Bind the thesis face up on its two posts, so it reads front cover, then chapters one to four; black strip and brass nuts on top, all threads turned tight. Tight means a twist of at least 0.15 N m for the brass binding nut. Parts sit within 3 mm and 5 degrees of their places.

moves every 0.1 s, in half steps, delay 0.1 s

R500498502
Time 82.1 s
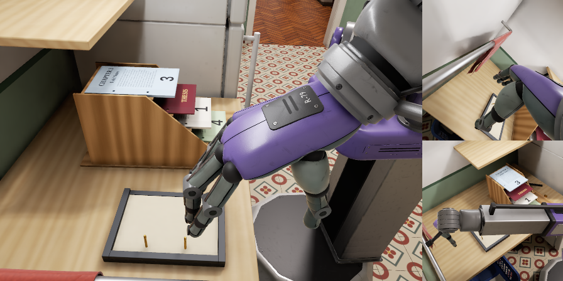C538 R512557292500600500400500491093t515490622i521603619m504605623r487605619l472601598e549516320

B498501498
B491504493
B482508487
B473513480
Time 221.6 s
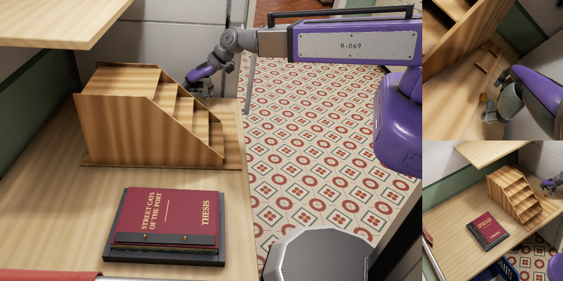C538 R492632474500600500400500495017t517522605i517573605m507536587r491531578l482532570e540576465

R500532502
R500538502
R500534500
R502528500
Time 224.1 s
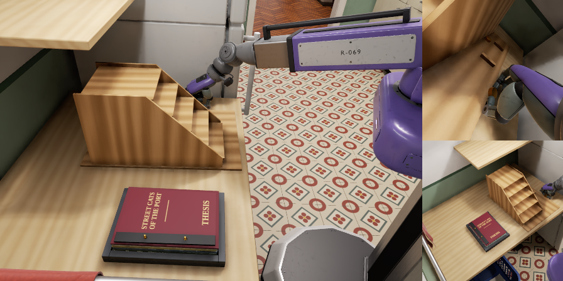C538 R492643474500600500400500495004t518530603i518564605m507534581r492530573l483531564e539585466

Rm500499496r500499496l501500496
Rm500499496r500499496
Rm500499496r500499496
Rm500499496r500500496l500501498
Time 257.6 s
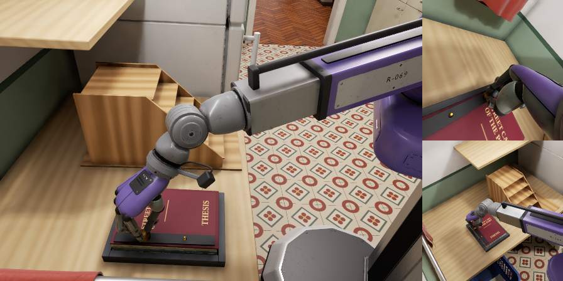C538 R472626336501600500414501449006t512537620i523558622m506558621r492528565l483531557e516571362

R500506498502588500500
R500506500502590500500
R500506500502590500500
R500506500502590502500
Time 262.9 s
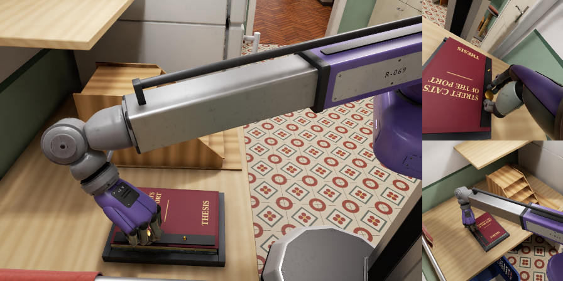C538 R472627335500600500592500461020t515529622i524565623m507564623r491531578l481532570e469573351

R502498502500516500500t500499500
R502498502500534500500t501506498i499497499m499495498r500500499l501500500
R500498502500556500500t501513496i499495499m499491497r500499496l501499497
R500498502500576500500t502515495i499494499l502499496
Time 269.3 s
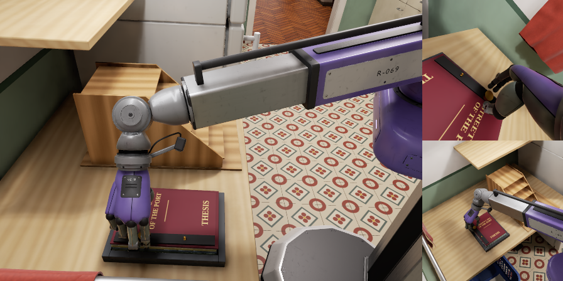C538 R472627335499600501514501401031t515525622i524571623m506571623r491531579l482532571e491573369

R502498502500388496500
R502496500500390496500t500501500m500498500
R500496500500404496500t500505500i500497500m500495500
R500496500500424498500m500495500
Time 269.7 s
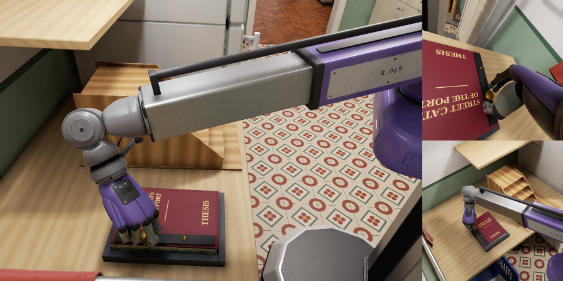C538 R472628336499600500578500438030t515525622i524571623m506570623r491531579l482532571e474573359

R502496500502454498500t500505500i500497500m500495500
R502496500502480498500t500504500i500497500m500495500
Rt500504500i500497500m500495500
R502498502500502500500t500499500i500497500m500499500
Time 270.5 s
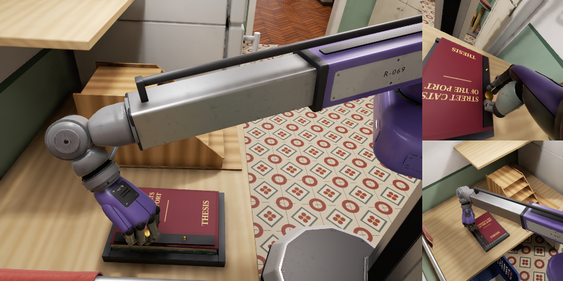C538 R472627336500600500585500448020t515529622i524564623m506565623r491531579l482532571e469573353

R502498500500586500500t502517495i499493498m500490497r500499496l502499496
R502498502498588502500t503519493i499491497m500490496r500499496
R502498502498588502500i499492498r500499496l502499496
R502500502498590502500t503513496m499494498r500499496l501499496
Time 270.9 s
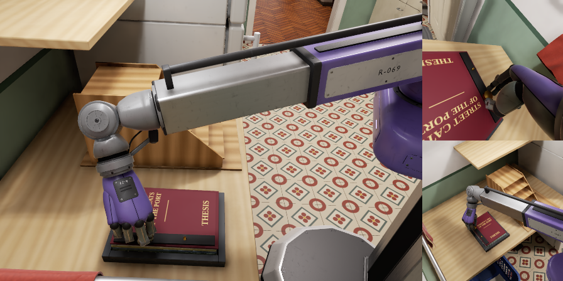C538 R471627335500600500542500409009t514536620i524562622m506559621r491530575l483531567e479573364

R502504502500590500500t502506498i499498500m499498499r500499496l501499496
R504504500500590500500t502507498m500497499r500499496l501500497
R504504500500588502500t502508497i499497499m500497499r500499496l501500498
R502504500500588502500t502510496r500499496l501500498
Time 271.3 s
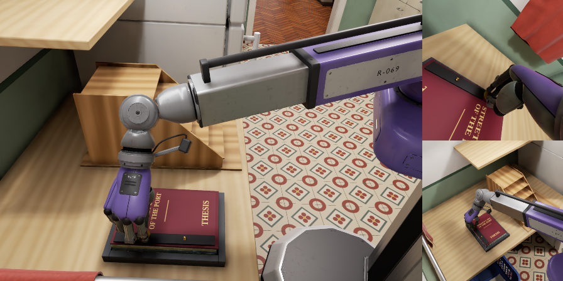C538 R471627336501600500482500402006t514537620i523560622m506557621r492529571l484530562e494572369

R502504500500590502500t503511496i500497499m500496498r500499496l500500498
R502504500500590502500
R502504500500590502500i500497499r500500496l500501499
R502506498500588502500
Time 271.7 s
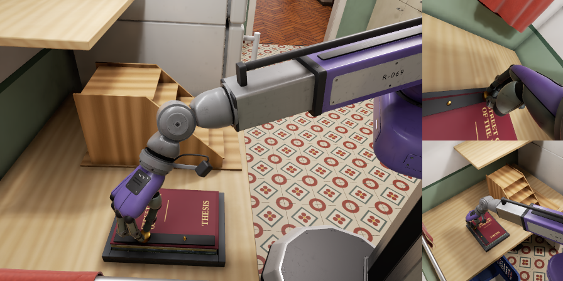C538 R471627336501600500428501430006t514537620i523559622m506557621r492528568l483530559e510572366

R502506498500588502500r500500497l500501498
R502506498500588502500
R500506498502588500500r500500497
R500504498502590500500
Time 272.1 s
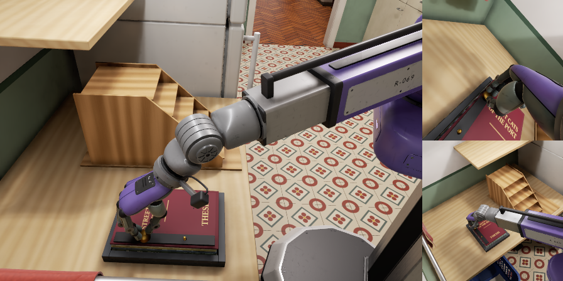C538 R472627336500600499401500484005t513538620i523558621m506558621r492528565l483531557e520572356

R498504498502590502500
R498504498502590502500
R498504500502590502500
R498504500502590500500
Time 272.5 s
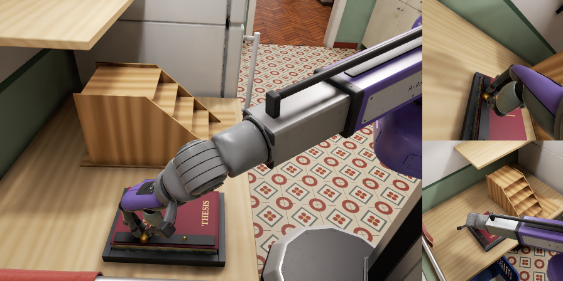C538 R472627336500600500411501545005t512538620i523558621m506558621r492528564l483531556e520572341

R498504500502588500500
R496504500502588500500
R496504500500590500500
R496504502500590500500
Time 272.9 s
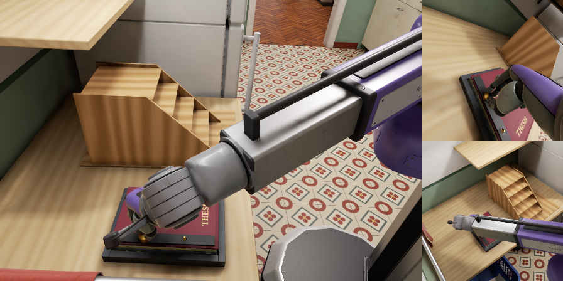C538 R472627336500600500453500588005t512538620i523558621m506558621r492528564l483531556e511572328

R498504502502588500500
R498504502502586498500
R496504502500576498500
R496504502500562498500
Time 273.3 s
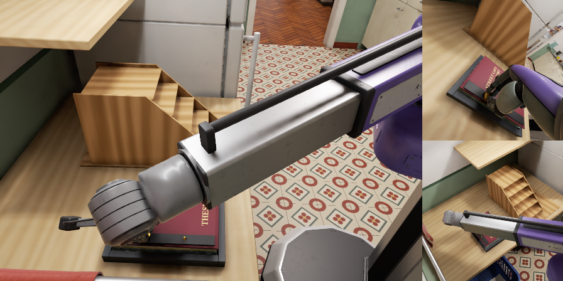C538 R472627335500600500511500599005t512538620i523558621m506558621r492528564l483531556e496572321

R498504504502538498500
R498504504
R498504504500504500500
hold
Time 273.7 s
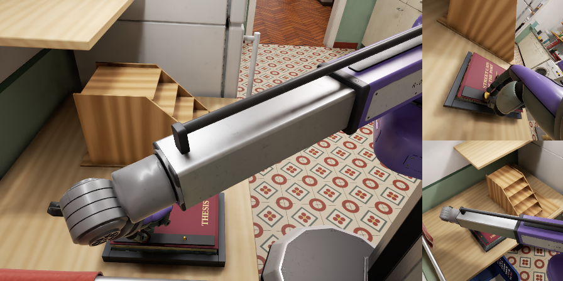C538 R472627335500600500533500594005t512538620i523558621m506558621r492528564l483531556e488573321

hold
R498502504t505509496i499499500m500496498l500500502
R498498504t504501499i500504501m500502500r500500503
Rt503491501i501510501m500509501r499502510l500499509
R498496504500496500500t503487503i501512502m500512502r500502509l500501512
R500498502500478500500t502486502i501509501r500501506
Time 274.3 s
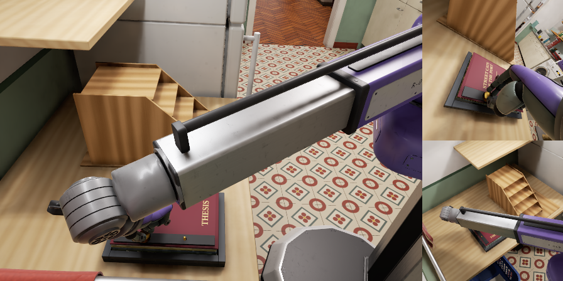C538 R472627336500600500533500594010t514536620i523562622m506561622r492529568l483531559e488572321

R502498502500456500500t501491502r500501503
R502498502500426500500t500497500i500501500r499501503
R502498502500404500500l500501502
R502498500500392502500t500501500l500501502
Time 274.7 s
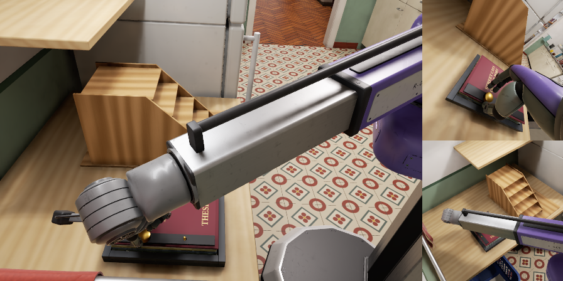C538 R471627336500600500506500600032t515523622i524571623m506570623r492531576l482532568e495572321

R502500500500388502500t500501500r500500501
R502500500500388502500
R502500502500388502500
R502498502498388502500
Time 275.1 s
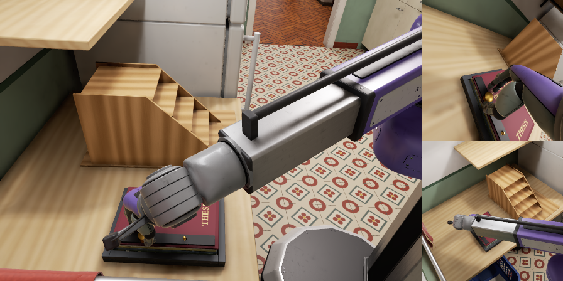C538 R471627336501600500435501576031t515524622i524570623m506570623r491531578l482533570e513572330

R502498502498390502500
R502500502498390502500
R502500502498390502500
R502498502498390502500
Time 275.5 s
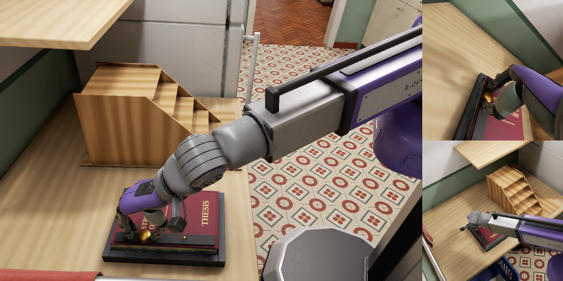C538 R471627335501600501401501510031t515524622i524570623m506570623r491531579l482533570e521572347

R500498502496392500500
R500498502496392500500
R500498502496390500500
R500498500496388500500
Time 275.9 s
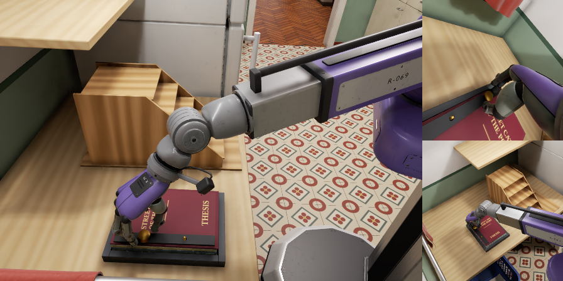C538 R472627336500600502421501439031t515524622i524570623m506570623r491531579l482533570e515572363

R500498500496388498500
R500498500498388498500
R500498502498388498500
R500498502498388498500
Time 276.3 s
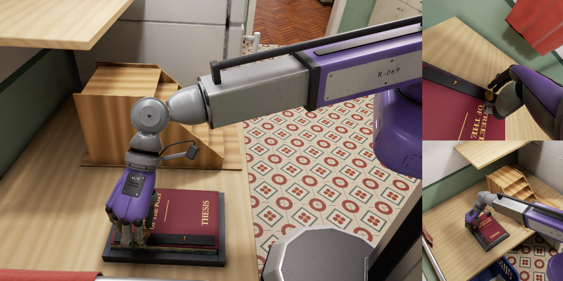C538 R472628336499600501485501401031t515524622i524570623m506570623r491531579l482533570e497572369

R502498502498388498500
R502498500500388498500
R502498500500390496500t500501500i500498500m500498500
R502498500502404496500t500505500i500495500m500494500
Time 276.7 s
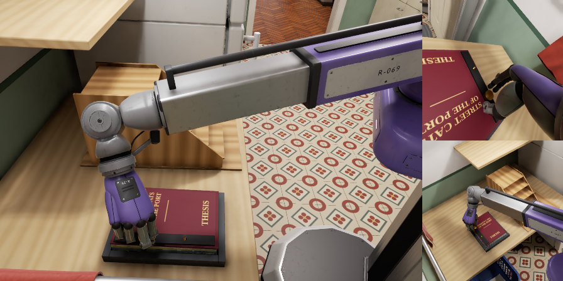C538 R472628336498600500558501419031t515524622i524570623m506570623r491531579l482533570e477573363

R502496500502424498500i500495500
R502496500500452498500t500505500i500494500m500494500
R502496500500480498500t500504500i500495500m500494500
Rt500504500i500498500m500499500
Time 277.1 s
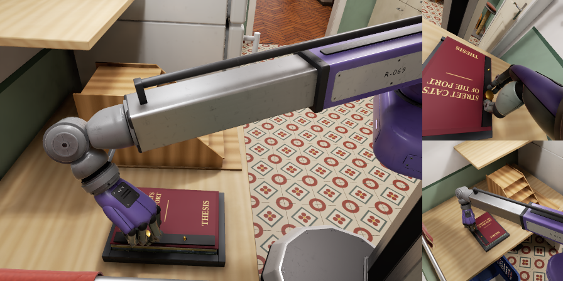C538 R472628335499600500592500460021t515529622i524565623m506565623r491531579l482533570e469573351

R500498502502502500500t499500500i500498500m500498499
R500498502500516500500t500507497i499496499m500495497r500500498l501500500
R500498502500534500500t501513495i499492498m500491496r500499496l501499497
R502498502500558500500t502517494i498489498m499489496l502499496
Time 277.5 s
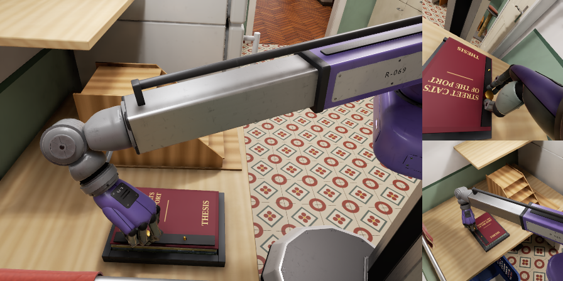C538 R472628335500600500591500459018t515531622i524564623m506564623r491531578l482533570e469573351

R502498502500576500500r500499496
R502498502500586500500r500499496l502500496
R500500502498590500500r500499496l501499496
R500504502498590502500t501508497r500499496l501499496
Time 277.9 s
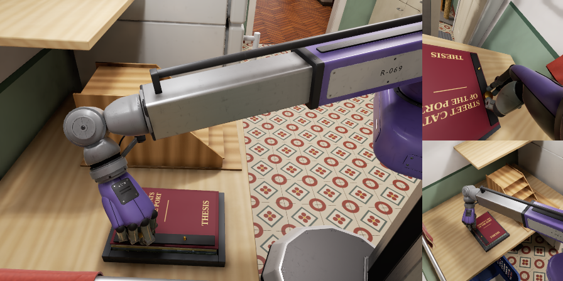C538 R472627335500600501562500422007t515537620i524560622m505559622r491530574l483531565e475573361

R502506500500590502500t502509497r500499496l501499496
R502506500500590502500t502510496i499495499m500494498r500499496
R500506502500590500500t502512496r500499496l500500498
R500506502498590500500i499495499r500499496l500500498
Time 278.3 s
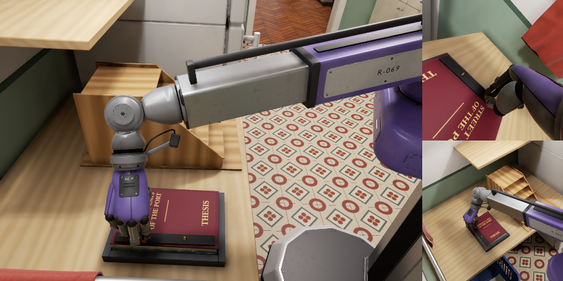C538 R472627335500600501505501400005t514537620i523557622m505557621r492529570l484530560e490572369

R500506502500590502500
R502506502500588502500r500500496l500501498
R502506500500590502500
R502506500500590502500
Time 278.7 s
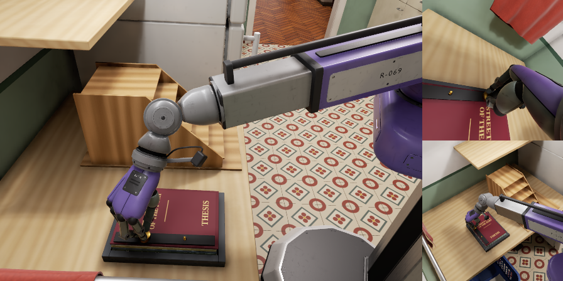C538 R471627336501600500447501416004t514537620i523555621m505556621r492528567l483530557e506572368

R502506500500588502500
R500506500500588502500t503512495r500501498
R500506500500590500500
R500506500502590500500
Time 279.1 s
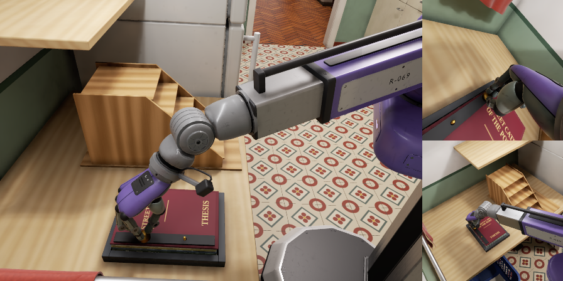C538 R472627336500600500408500462004t514537620i523555621m505556621r492528565l483531556e518572359

R500506500502590500500
R500506500502590502500
R500506500502590502500
R498506500502590500500
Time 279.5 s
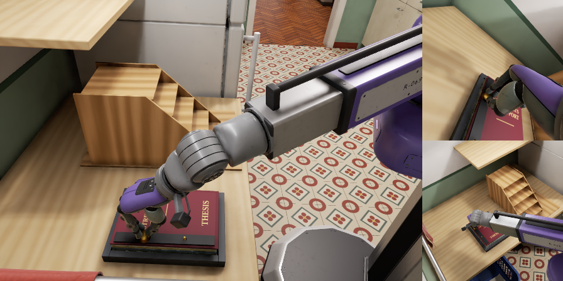C538 R472627336501600500403501522003t513537620i523555621m505556621r492529564l483531556e521572345

R498506500500588500500
R498506500500590500500
R498506500502590500500
R498506500502590500500
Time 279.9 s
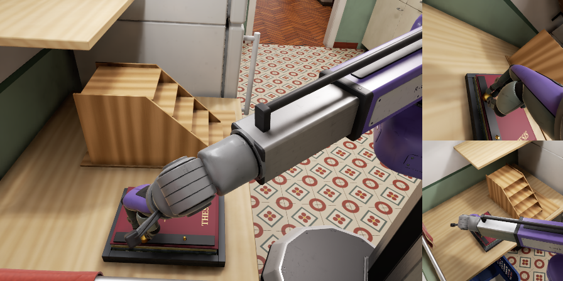C538 R472627336500600499433500574003t512537620i523554621m505556622r492529564l483531556e514572331

R498506502500590500500
R498506502500590498500
R498506502500588498500
R498504502500576498500
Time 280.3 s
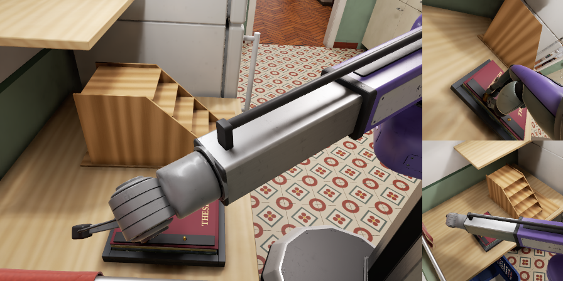C538 R472627336499600500489500599003t511538620i523554621m505557622r492529564l483531556e500572322

R498504502500562500500
R498504500500538500500
hold
hold
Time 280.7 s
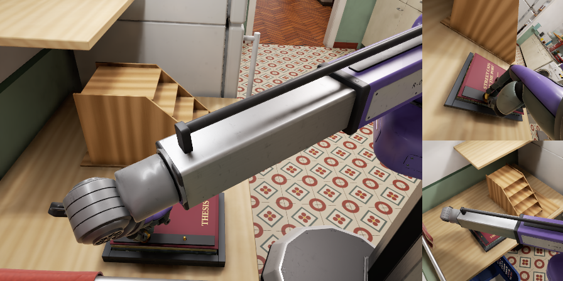C538 R472627336499600500532500595003t510538619i523555621m505557622r492529564l483531556e488573321

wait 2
R500502502t506509497i500499500m500495498l500500502
R500500502t505501500i500505501m501501499r500500503
R498498502t505491502i500509501m501509501r500501507l500500507
R498498504500498500500t504487503i501514502m501512501r499502512l500500511
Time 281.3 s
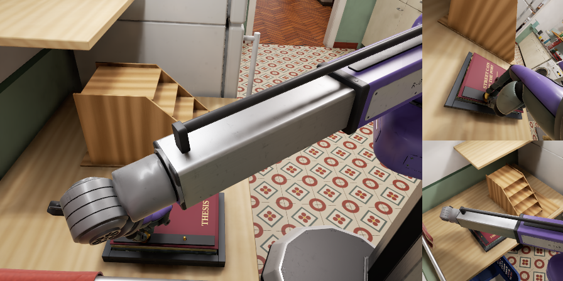C538 R472627335500600500533500595005t512538620i523557622m506559622r492529566l483531557e488572321

R500498504500480500500t502486502i501514501m500512501l500501511
R502498502500456500500t500492501i501508500m500506500r499502506
R504498500500426500500t500497500
R502500500500402500500r500500501l500501502
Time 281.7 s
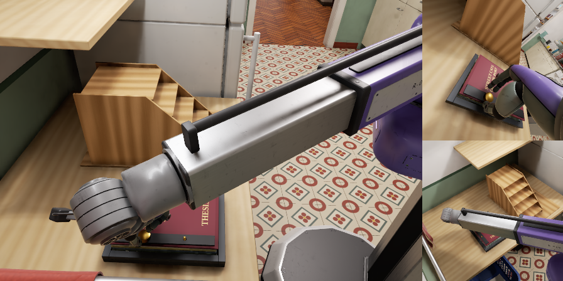C538 R471627336500600500513500599032t515524622i524571623m506571623r491531578l482532569e491572321

R502500500500390500500t500501500i500499500l500501502
R502500502500388502500
R502500502500386502500l500500501
R504500502498386502500
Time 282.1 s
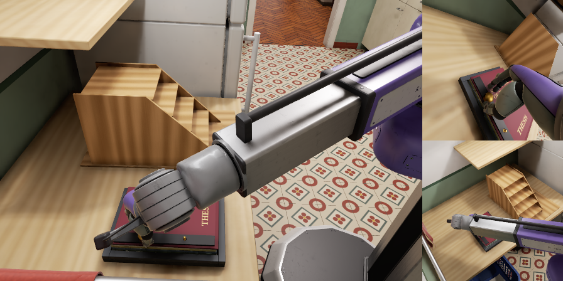C538 R471627336501600500442500582031t515525622i524570623m506571623r491531579l482532570e509572327

R502498502498388502500
R502498502498388502500
R502498502498388502500
R502500502498390502500
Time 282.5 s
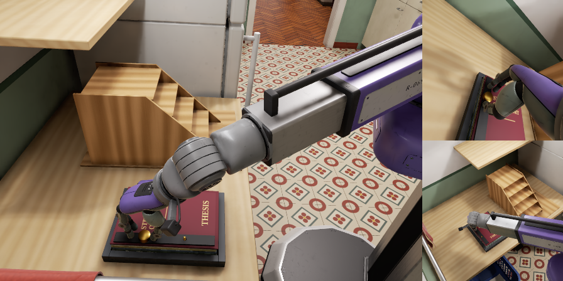C538 R471627336501600501401501517031t515525622i524570623m506571623r491531579l482532570e520572344

R502500502496394502500
R500500502496394502500
R500498502496392500500
R500498502498388500500
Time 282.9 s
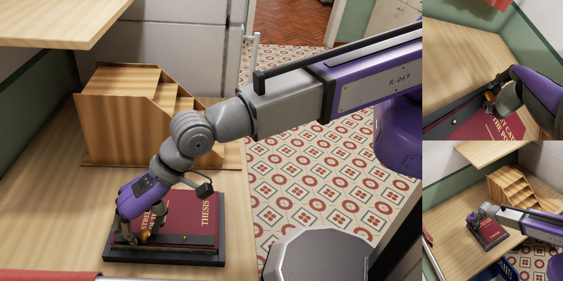C538 R472628336500600501416501446031t515525622i524570623m506571623r491531579l482532570e518572360

R500496500496386500500
R500496500496386500500t500501500i500499500
R500496500496402498500t500504500i500495500m500496500
R500498500498420498500t500505500
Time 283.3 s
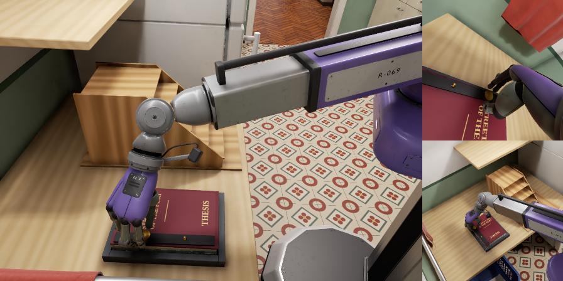C538 R471628336499600501477501403030t515525622i524570623m506571623r491531579l482532570e501572369

R500498502498450498500t500505500i500495500m500496500
R502496502500476498500t500504500i500495499m500496500
R502496502t500504500i500496500m500496500
R502498500500500498500t499500500i500499500m500496500
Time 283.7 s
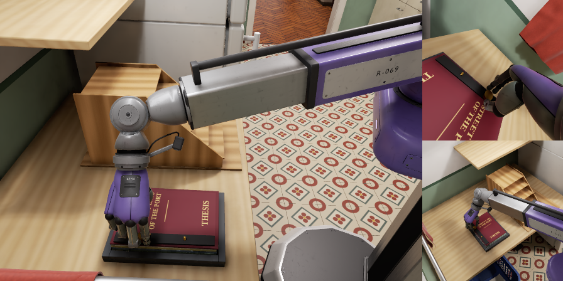C538 R471627336499600500507500400020t515530622i524564623m506565623r491531579l482532570e490573369

R502498502498516500500m500496500
R502498502500534500500m500496500
R502498502500558500500t500502500i499498500m500499500
R500500500500576500500t501511497i499493499m500496498r500500498l500500499
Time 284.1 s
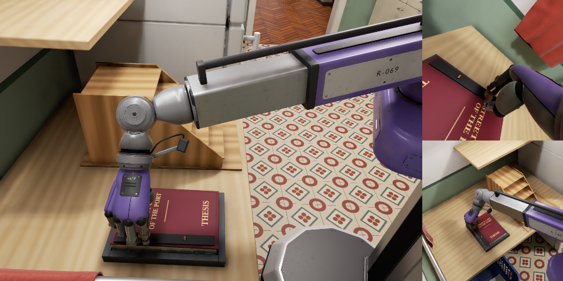C538 R471627336500600500492500400019t514529622i524565623m506562623r491531579l482532570e493573370

R502500502500588502500t503522492i498487497m499491496r500499496l501499497
R502498500500592502500t505531486i497483495m499486493l502499496
R502500500500592502500m499489494r500499496l502499496
R502504500500592502500t507523490m500492497r500499496l502499496
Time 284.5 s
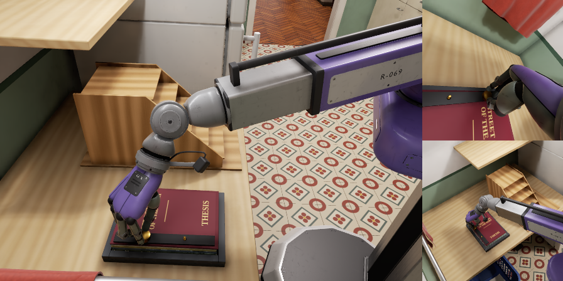C538 R471627336501600500436501423004t511538620i524560622m505555620r491531576l483531567e507572368

R502506498500592502500t508521490i498487496m500493497r500499496l501499496
R504508498500592500500t509521489m500493497r500499496l501499496
R504508498502592500500r500499496l501500497
R504506498502592500500r500499496l500500497
